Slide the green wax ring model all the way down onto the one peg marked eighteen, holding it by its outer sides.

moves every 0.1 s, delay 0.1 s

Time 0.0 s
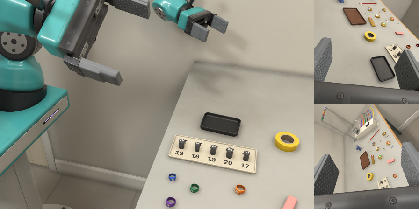C536 R493546353593521471464562430094 L545599485572516433433493426094

hold
L499501496501501500500
L498503490502503500500
L497505481505507500500
L495508471507511500500
L492511462509513501500
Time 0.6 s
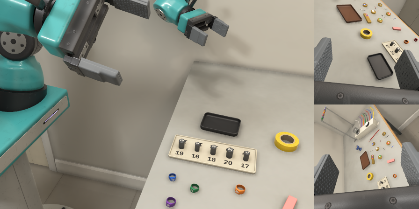C536 R493546353593521471464562430094 L544601479567520428427497431094

L492512459510514501500
L492512458510515500500
L491513458510515500497
L491513458511515501500
L491513459511515501492
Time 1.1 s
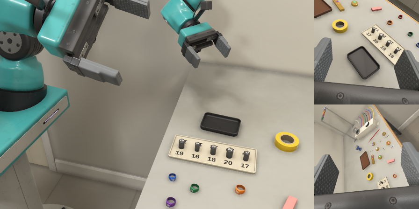C536 R493546353593521471464562430094 L539608456545535418411507454091

L491513459510515500500
L491513459510515500494
L491513459511514501500
L491514459511514501495
L491514460510515500500
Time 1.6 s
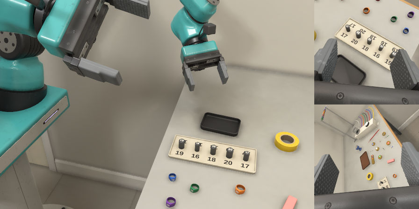C536 R493546353593521471464562430094 L534615434521552417402513483075

L491514460510515500494
L491515461510514500500
L491516461511515501494
L491516461511515501500
L491516461510515500495
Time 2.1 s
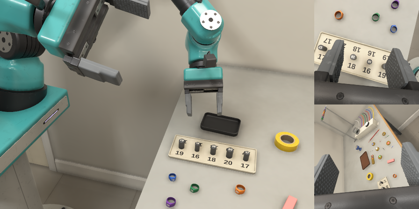C536 R493546353593521471464562430094 L529623412497568427402512515062

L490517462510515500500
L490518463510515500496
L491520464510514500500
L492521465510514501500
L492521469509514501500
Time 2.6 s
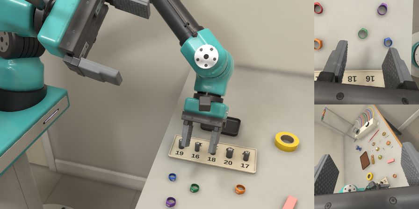C536 R493546353593521471464562430094 L524633392479581445410506543053

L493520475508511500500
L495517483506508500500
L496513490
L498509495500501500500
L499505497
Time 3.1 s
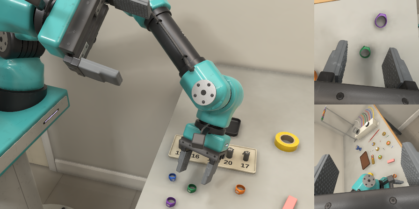C536 R493546353593521471464562430094 L521642382471586458418500557053

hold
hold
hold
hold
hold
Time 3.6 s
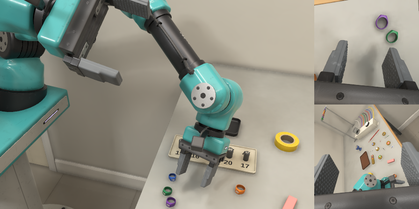C536 R493546353593521471464562430094 L521643381471586458418500557053

L495501499500499500497
L490502498499498501491
L483503497497497502500
L478505496496495503494
L476506495495495503500
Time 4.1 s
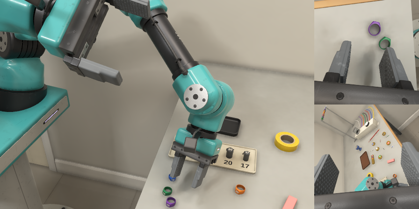C536 R493546353593521471464562430094 L515645380471584454416500554040

L477508496496496502495
L482511497498497501500
L488512498
L494511500
L498509500500501500493
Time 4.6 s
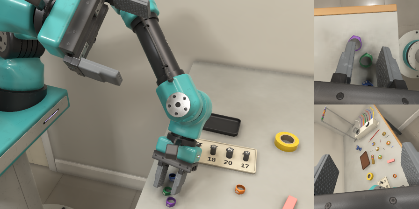C536 R493546353593521471464562430094 L505650378471581449413500549033

L500506500
hold
hold
L500500500500500500491
hold
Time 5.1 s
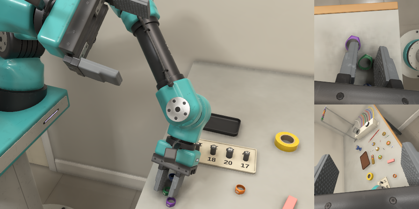C536 R493546353593521471464562430094 L505652378471581449413500550022

hold
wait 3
L500495500
L501488501
L503478503500498500500
L506472506501497500500
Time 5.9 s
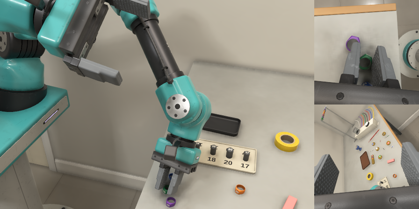C536 R493546353593521471464562430094 L505649378471581449413500550020

L515473515502496499500
L525480524502495498500
L530489530502495498500
L532497532503495498500
L533501532503495498500
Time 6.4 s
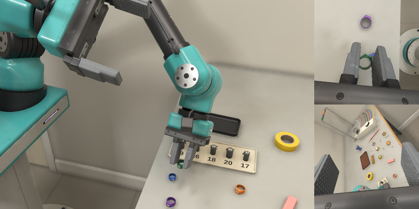C536 R493546353593521471464562430094 L515638388477583449410501543020

L531501531503495498500
L528501528502495498500
L524502524502496498500
L519504519501497499500
L515505515501498499500
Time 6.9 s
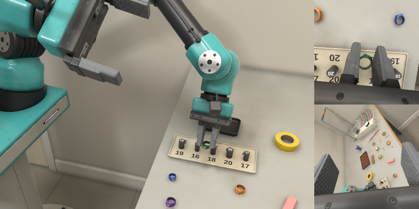C536 R493546353593521471464562430094 L531638404484586451406502534020

L510506510
L506507506
L504506504
L502504502
L500503500
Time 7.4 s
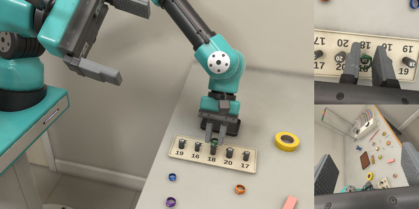C536 R493546353593521471464562430094 L537641409486587452406503533020

hold
hold
hold
L500502500
L500503501
L499504501
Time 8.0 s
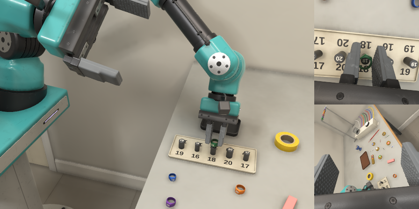C536 R493546353593521471464562430094 L537642409486587452406503533020

L499505501
L500505501
L500505500
L500505500
L500505500
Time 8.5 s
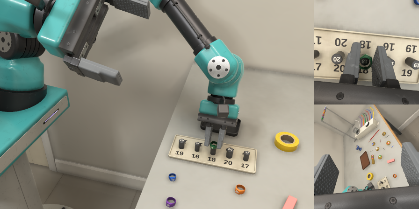C536 R493546353593521471464562430094 L536645410486587452406503533020

L500505500
L500505500
L500505500
L500505500
L500505500
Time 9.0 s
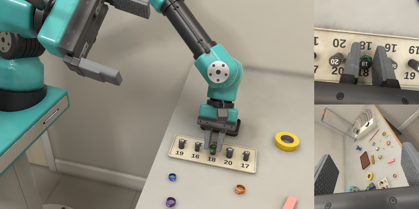C536 R493546353593521471464562430094 L536648410486587452406503533020

L500505500
L500505500
L500505501
L500504500
L500502500
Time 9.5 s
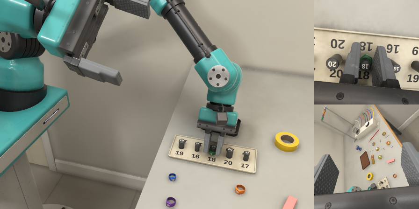C536 R493546353593521471464562430094 L536651410486587452406503533020

hold
hold
L500500500499500500510
L500500500499500500508
L500500500500500500500
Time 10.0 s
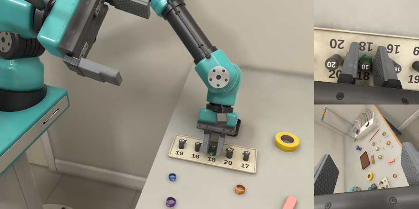C536 R493546353593521471464562430094 L537651410486586451406503533028

hold
L500497500
L500491500
L500482500
L501471501
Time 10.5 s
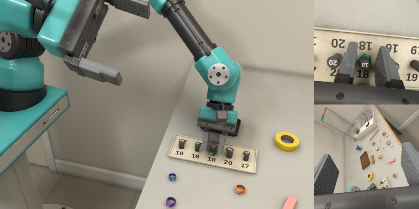C536 R493546353593521471464562430094 L536648410486586451406503533028

L502462507500500500523
L504456514
L506458518500500500538
L506465517
L504477513500500500521
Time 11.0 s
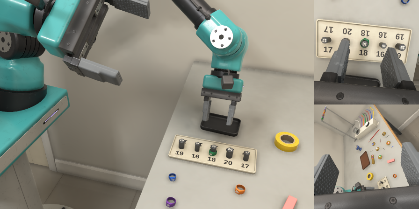C536 R493546353593521471464562430094 L538627416486586451406503533053

L502488507
L501495503
hold
hold
hold
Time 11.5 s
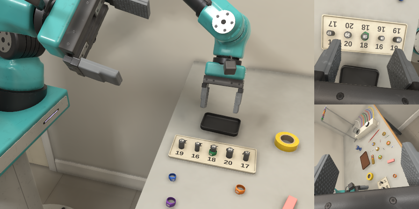C536 R493546353593521471464562430094 L539622419486586451405503533070

hold
hold
hold
hold
hold
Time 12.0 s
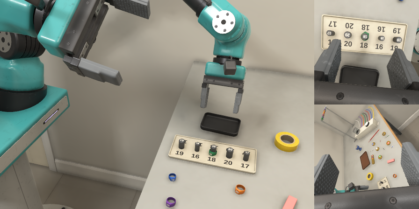C536 R493546353593521471464562430094 L539622419486586451406503533070

hold
hold
hold
hold
hold
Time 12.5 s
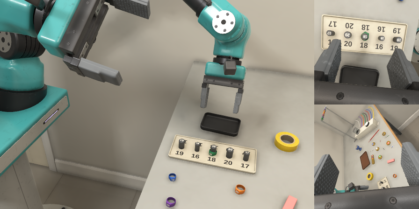C536 R493546353593521471464562430094 L539622419486586451406503533070

done
